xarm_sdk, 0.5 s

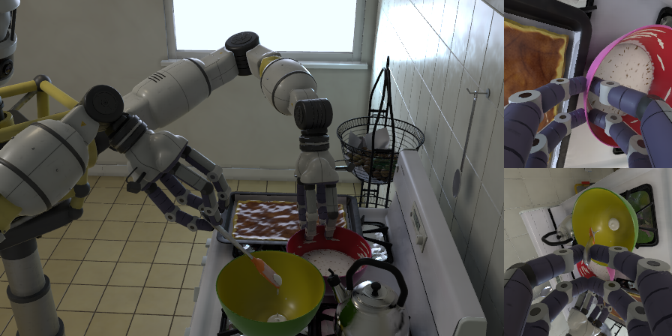R 628 292 342, 53 47 -71, -66 -30 -69, 2, tips 29 -14 234, 29 14 233, -29 9 233, -29 -9 233. L 603 664 105, 29 -17 -94, 81 -49 34, 0, tips 29 10 234, 29 -11 234, -29 -11 233, -29 13 234. Camera 1507 -308 1038, -68 55 -48, 63 77 -1
right.set_servo_cartesian([628.0, 292.5, 341.8, -135.6, 8.4, -56.9])
right.set_gripper_position(10)
right.move_thumb(29.4, -13.7, 233.6)
right.move_index(29.5, 14.2, 233.5)
right.move_middle(-29.5, 8.8, 233.2)
right.move_ring(-29.5, -9.4, 233.1)
left.set_servo_cartesian([603.3, 663.5, 104.6, 160.3, 0.0, 58.8])
left.set_gripper_position(0)
left.move_thumb(29.0, 10.2, 234.1)
left.move_index(29.5, -11.4, 234.0)
left.move_middle(-29.5, -10.8, 233.4)
left.move_ring(-29.5, 12.5, 233.6)

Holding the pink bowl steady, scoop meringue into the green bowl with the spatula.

right.set_servo_cartesian([628.0, 292.4, 342.1, -135.5, 8.4, -56.9])
right.set_gripper_position(0)
right.move_thumb(28.7, 21.2, 213.7)
right.move_index(31.5, -32.8, 206.5)
right.move_middle(-29.5, -37.6, 202.8)
right.move_ring(-29.5, 36.1, 203.7)
left.set_servo_cartesian([603.7, 663.3, 105.0, 160.1, -0.1, 58.8])
left.move_thumb(30.0, -25.4, 213.4)
left.move_index(28.5, 37.6, 202.0)
left.move_middle(-29.5, 35.1, 203.9)
left.move_ring(-29.5, -35.1, 204.3)
